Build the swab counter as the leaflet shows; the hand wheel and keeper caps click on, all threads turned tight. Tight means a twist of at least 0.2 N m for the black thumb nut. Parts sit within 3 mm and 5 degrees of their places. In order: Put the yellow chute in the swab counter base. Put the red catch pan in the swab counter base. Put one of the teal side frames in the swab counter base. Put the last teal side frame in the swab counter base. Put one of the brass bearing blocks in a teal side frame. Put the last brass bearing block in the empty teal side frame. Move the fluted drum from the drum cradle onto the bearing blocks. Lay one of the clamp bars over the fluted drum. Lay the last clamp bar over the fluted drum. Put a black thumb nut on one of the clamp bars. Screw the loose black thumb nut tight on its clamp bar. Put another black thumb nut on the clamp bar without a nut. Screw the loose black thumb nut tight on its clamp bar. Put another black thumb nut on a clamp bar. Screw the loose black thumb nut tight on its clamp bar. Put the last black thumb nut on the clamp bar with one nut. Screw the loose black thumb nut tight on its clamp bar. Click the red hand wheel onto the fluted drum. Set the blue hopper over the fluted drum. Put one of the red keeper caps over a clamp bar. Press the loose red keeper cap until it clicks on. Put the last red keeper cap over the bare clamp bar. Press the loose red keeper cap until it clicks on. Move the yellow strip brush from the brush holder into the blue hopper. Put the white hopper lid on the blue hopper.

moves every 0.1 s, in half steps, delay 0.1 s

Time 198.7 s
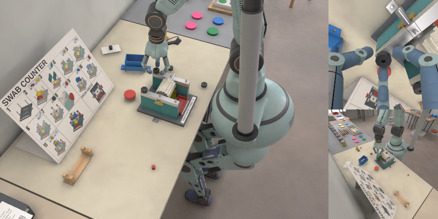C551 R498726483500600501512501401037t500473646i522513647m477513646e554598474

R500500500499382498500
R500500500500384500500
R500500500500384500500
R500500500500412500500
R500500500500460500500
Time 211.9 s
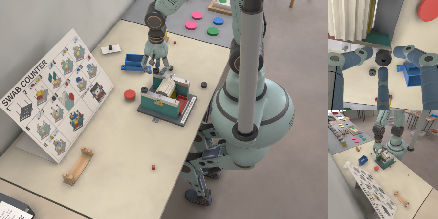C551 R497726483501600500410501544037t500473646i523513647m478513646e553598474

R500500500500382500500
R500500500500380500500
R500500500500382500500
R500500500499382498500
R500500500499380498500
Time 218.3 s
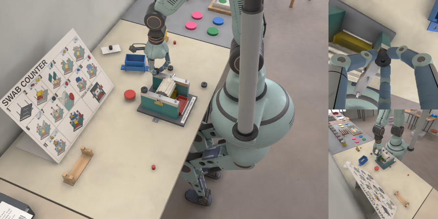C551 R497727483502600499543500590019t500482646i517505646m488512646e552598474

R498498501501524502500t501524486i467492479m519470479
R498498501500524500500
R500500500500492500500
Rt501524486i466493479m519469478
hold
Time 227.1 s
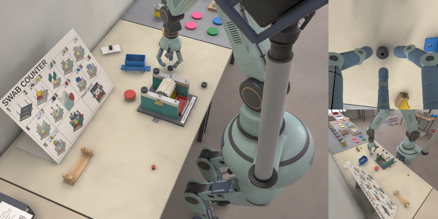C551 R512744513501600499412501547039t500472646i524514646m476514646e542617466

R503516510500442500500
hold
R500500500
R500498500500500500500
hold
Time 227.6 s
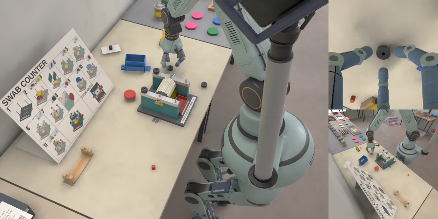C551 R512747515501600499401501514039t500472646i524514646m476514646e542618468

hold
R500516500
R499530498
R499528498
R500520500
hold
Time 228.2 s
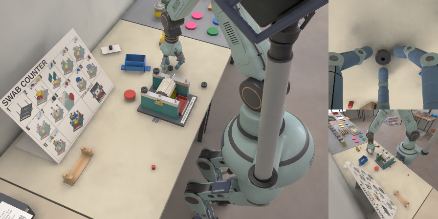C551 R512752515501600499401501514039t500472646i524514646m476514646e540621470

R500502500
hold
hold
Rt500511500i490495500m509494500
hold
Rt500511500i490494500m510494500
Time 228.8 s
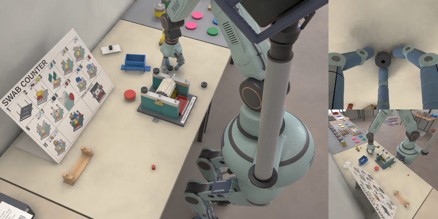C551 R512753515501600499401501514025t500480646i518511647m482510646e539621470

Rt500501500i497498499m502499499
Rt500506497i491495495m509495495
Rt500512493i484491490m516491490
Rt500515492i481489488m519489488
Ri482490489
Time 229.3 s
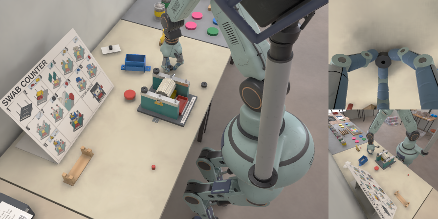C551 R512753515501600499401501514020t500483646i515509646m484509646e540621470

R500490500501496502500t500513493
R501470497501486502500m518490489
R503450484500466500500i482491490
R507434464499438498500
R510432448500418500500
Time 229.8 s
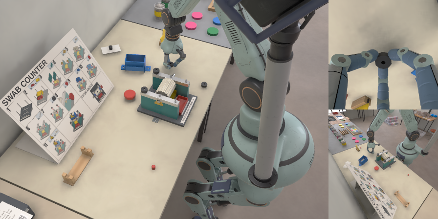C551 R513742511500600500401500486020t500483645i515508646m484509646e544614463

R511442444500412500500
R513450443499408498500
R515454443499406498500
R517456444500408500500
R520458445498408501500
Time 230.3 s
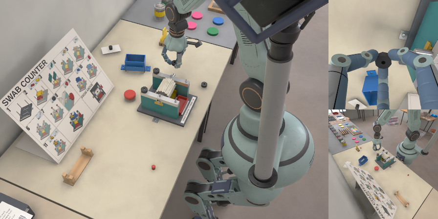C551 R517728495500600500447500415020t500483645i515508646m484509646e554603447

R524460444497408499500
R526462439499406498500
R528472432499408498500
R527486428497416499500
R523498434498430501500
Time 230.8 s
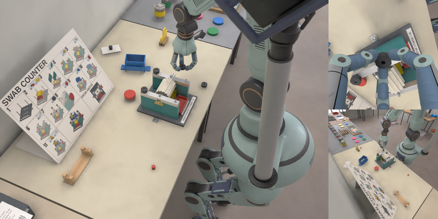C551 R525720478501600500529499404020t500483645i515508646m484509646e566597432

R516510446500450500500
R510512467500472500500
hold
R501502497497498499500
Ri482492490m518489489
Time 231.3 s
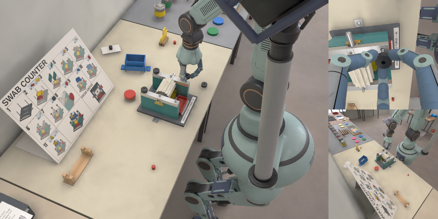C551 R527722470501600500552499415020t500483645i515508646m484509646e570596428

hold
R498504501
R499508503
R499510503
R501510502
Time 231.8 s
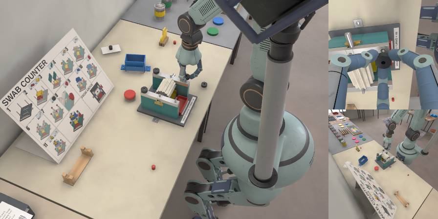C551 R527723470501600499552499415020t500483645i515509646m483509646e568596430

R500510500
hold
R499504498
hold
R500500500
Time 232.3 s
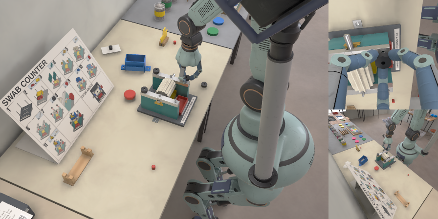C551 R527724470501600499552499415020t500483645i515509645m483509646e567596431

hold
hold
hold
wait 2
R497494499
R499486498
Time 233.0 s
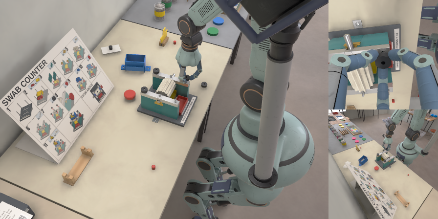C551 R527724470501600499552499415020t500483645i515509645m483509646e568596430

hold
R500496500
hold
hold
hold
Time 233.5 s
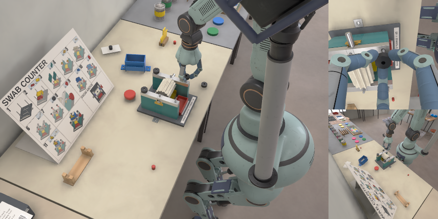C551 R527722470501600499552499415020t500483645i515509645m483509646e569596429

R501504502
R501508502501500502500
R501508502
R500508500
R500506500
R502504499
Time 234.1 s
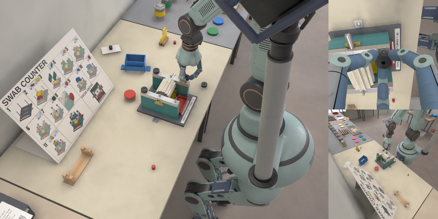C551 R527724470500600499552500415020t500483645i515509645m483509646e568596430

hold
R501504502
hold
R498502501t499513494m520490489
R500506500
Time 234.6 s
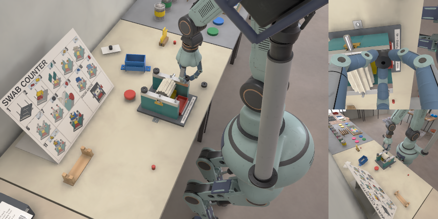C551 R527725471500600499552499415020t500483645i515509645m483509646e567596431

R500508500
R499508498
R499508498
hold
R500500500
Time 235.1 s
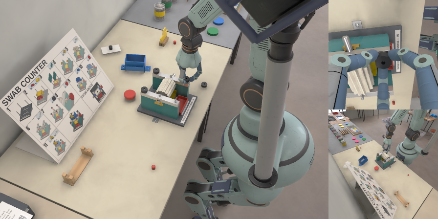C551 R527726470500600499552500415020t500483645i515509646m484509646e566597432

hold
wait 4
R499500498500520500500
R499500498500562500500
R500502500500592500500
R500502500500604500500
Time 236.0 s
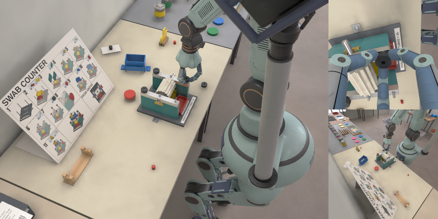C551 R527726470500600500524500403020t500483645i516508646m484509646e566597432

R500502500499604498500
R498502501498606501500
R498502501498606501500
R500500500500604500500t499513494i481494491m518488489
R498502501500604500500
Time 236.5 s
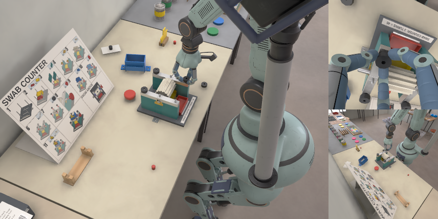C551 R527726470500600499432499427020t500483645i516508646m484510645e566597431

R498502501498604501500
R498502501498604501500
R499502503500606500500
R499500503500604500500
R499502503500606500500
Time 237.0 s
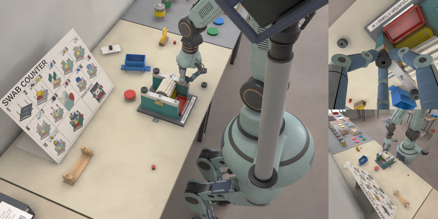C551 R527726470500600500401500517020t500483645i516509646m484509645e566597431

R499502503498606501500
R499500503498604501500
R501502502500604500500
R501502502500604500500
R501500502500604500500
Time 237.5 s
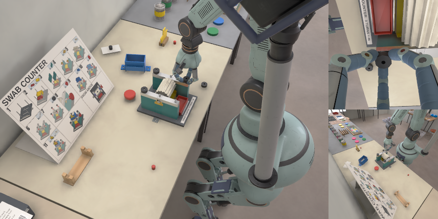C551 R527726470500600500461500592020t500483645i516509646m484509645e566597431

R501500502500604500500
R501502502500604500500
R501502502500604500500
R501502502500604500500
R503502501498604501500
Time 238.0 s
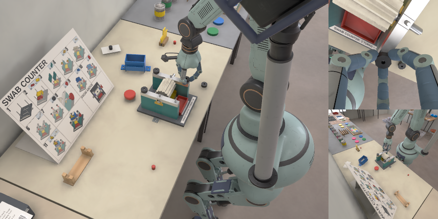C551 R527727470500600500555500583020t500482645i515509646m484509645e566597432

R503502501498606501500
R502502499500602500500
R502500499500606500500
R502502499500604500500
R500502500499606498500
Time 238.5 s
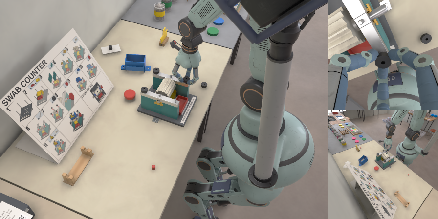C551 R527727470499600500600501499020t500482646i515509646m484509645e566597432

R500502500499598498500
R500502500500560500500
hold
hold
hold
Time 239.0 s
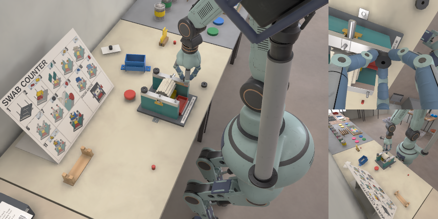C551 R527727470500600500584500445020t500482645i515509646m484509645e566597432

R499498498500496500500t500507497i491497496m510494495
R499496498500486500500t500499500i499500500m501500500
R501496497500448500500t500498500i502501500m498501500
R499498498499410498500t500496500i503502500m497502500
R499498498499390498500t500495500i506503500m495503500
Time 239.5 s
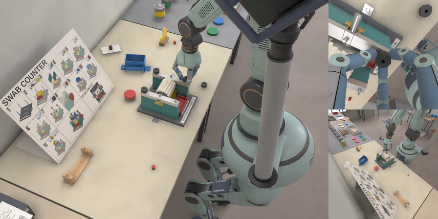C551 R527726470501600500598499480025t500479646i517510646m482510646e566597431

R500500500500384500500t500494500m495503500
R500500500500382500500t500496500i504502500
R500500500500384500500
R500500500500382500500
R500500500500380500500
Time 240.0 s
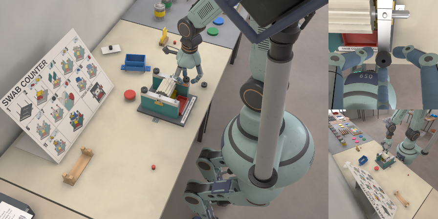C551 R527726470501600500562499579036t500474646i523513646m477512646e566597431

R500500500500380500500t500500501m500501501
R500500500500380500500
R500500500499382498500
R500500500499382498500
R500500500500382500500
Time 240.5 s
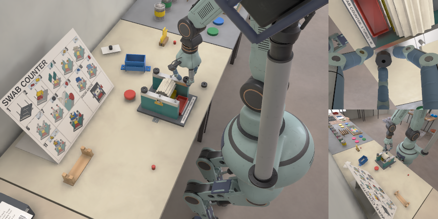C551 R527726470501600500455500589037t500474647i523513646m477513647e566597431

R500500500500382500500
R500500500500384500500
R500500500500380500500
R500500500500380500500
R500500500500380500500
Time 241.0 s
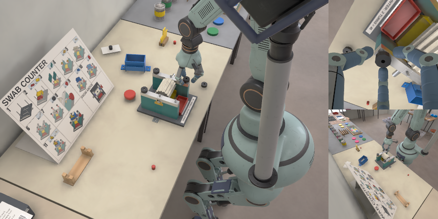C551 R527726470500600500400500498037t500474647i523513646m477513647e567597431

R500500500502382499500
R500500500502382499500
R500500500499382498500
R500500500499380498500
R500500500500380500500
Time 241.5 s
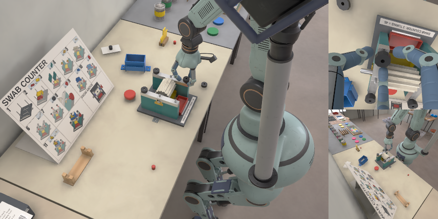C551 R527726470500600499458500409037t500474647i523513646m477513647e566597431

R500500500500382500500
R500500500500380500500
R500500500500388500500
R500500500500432500500
hold
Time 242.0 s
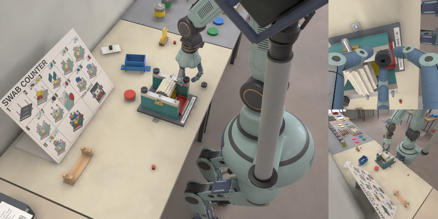C551 R527726470501600499551499414037t500474647i523513646m477513647e566597431

hold
hold
R501500502501500502500t500513500i490495501m511494500
R501500502503500501500
Rt500506500i490494500m510494500
R502500499500508500500t500503499i498498499m503498499
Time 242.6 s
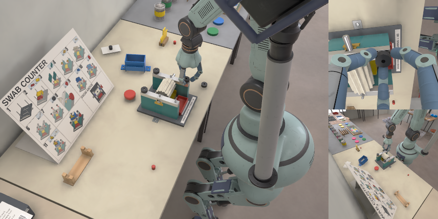C551 R527726470500600500552500415022t500482648i517510648m483510648e567597431

R502500499500550500500t500513494i487492492m514492492
R500500500500596500500t500523488i476487484m524486483
R500500500498616501500t500529483i469483476m532481475
R502500499499618503500i469483476
R502498499500620500500i469482476m531482477
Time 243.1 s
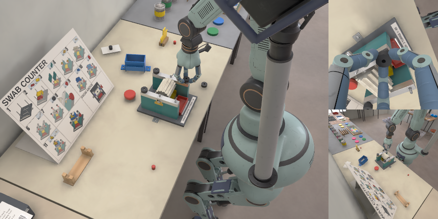C551 R527726470500600500484500401019t500483647i516509647m485508647e567597431

R502498499500618500500m531483477
R500498500500620500500
R500498500499618503500
R499498498499620503500
R500498500500618500500
